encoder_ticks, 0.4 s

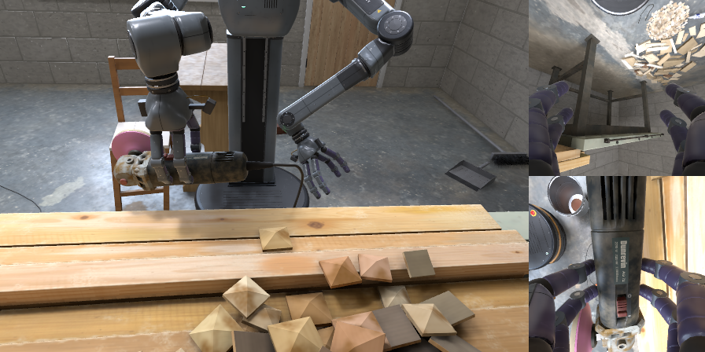R joints 74 15 -53 45 62 -98 30, 832 -209 977, -2 11 -99, 99 -14 -3, 58, tips 22 -37 175, 22 40 175, -22 41 176, -22 -37 176. L joints 68 35 -120 101 -155 91 -126, 483 246 677, 47 57 -67, -77 63 0, 140, tips 23 80 176, 22 -80 176, -22 -79 176, -22 80 176. Torso joints 667. Camera 1504 -103 1420, -82 9 -57, 8 100 4
2885,2222,1440,2556,2750,933,2394,58,22,-37,175,22,40,175,-22,41,176,-22,-37,176,2819,2442,677,3202,285,3085,611,140,23,80,176,22,-80,176,-22,-79,176,-22,80,176,667

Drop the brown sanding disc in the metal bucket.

2870,2243,1390,2585,2669,1032,2318,43,22,-14,167,22,1,162,-22,1,162,-22,-1,162,2817,2439,676,3200,284,3088,613,139,22,80,176,22,-79,176,-22,-79,176,-22,80,176,668
